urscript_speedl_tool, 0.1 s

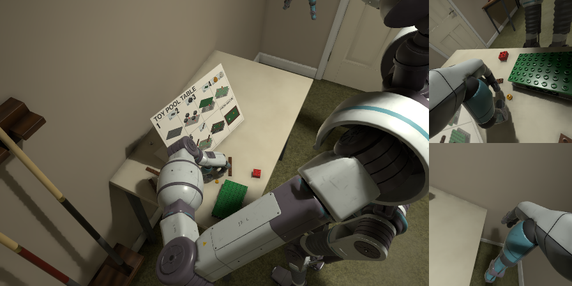R 385 754 1325, 0 100 0, -77 0 64, 119, tips 21 -14 152, 30 130 154, 6 130 155. L -2 1101 669, 0 100 1, -90 0 -44, 10, tips 24 -37 133, 26 -79 135, 8 -54 93. Camera 1866, 0 80 61, 100 0 0

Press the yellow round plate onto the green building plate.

speedl(in_tool([0.000, 0.000, 0.000, 0.00, 0.00, 0.00]), a=5) # right
rq_move(0) # right
set_thumb([0.000, 0.000, 0.000]) # right
set_index([0.000, 0.000, 0.000]) # right
set_middle([0.000, 0.000, 0.000]) # right
speedl(in_tool([0.014, -0.004, 0.011, 0.00, 0.00, 0.00]), a=5) # left
rq_move(234) # left
set_thumb([0.000, 0.000, 0.000]) # left
set_index([0.000, 0.000, 0.000]) # left
set_middle([0.000, 0.000, 0.000]) # left
